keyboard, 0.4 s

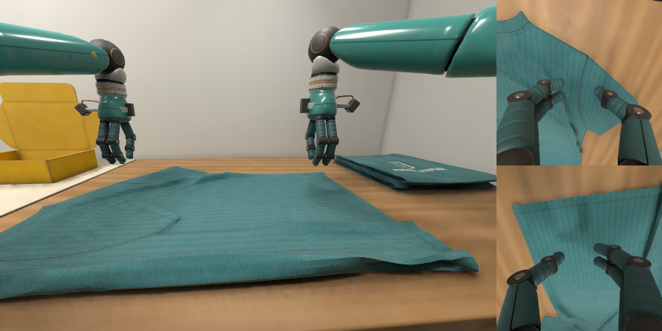R 167 90 423, 0 100 -1, 1 -1 -100, 44, tips 0 -31 145, 12 30 146, -12 30 147. L -335 97 463, 0 100 -2, -13 2 99, 44, tips 0 31 146, 12 -30 146, -12 -30 146. Base. Head 0 15. Camera 183, 0 26 97, 100 0 0

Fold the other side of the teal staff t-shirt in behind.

B 99 -10 -2.8
